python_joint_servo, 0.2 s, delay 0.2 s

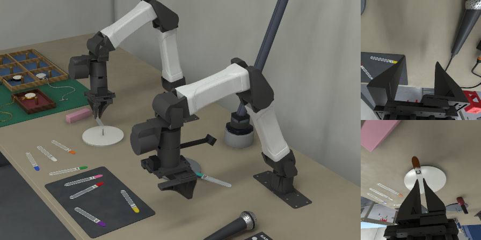R joints 1 10 108 57 78 -81, 383 -301 53, 8 22 -97, -99 14 -5, 12. L joints 1 26 76 80 88 -3, 399 293 109, -2 -3 -100, 7 100 -4, 75. Camera 1101 1416 980, -47 -76 -45, -86 51 2
right.servo_j([0.013, 0.170, 1.890, 0.999, 1.353, -1.410])
right.gripper.move(0.012)
left.servo_j([0.012, 0.450, 1.322, 1.388, 1.536, -0.058])
left.gripper.move(0.075)

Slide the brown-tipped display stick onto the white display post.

right.servo_j([0.013, 0.189, 1.891, 0.999, 1.346, -1.411])
right.gripper.move(0.002)
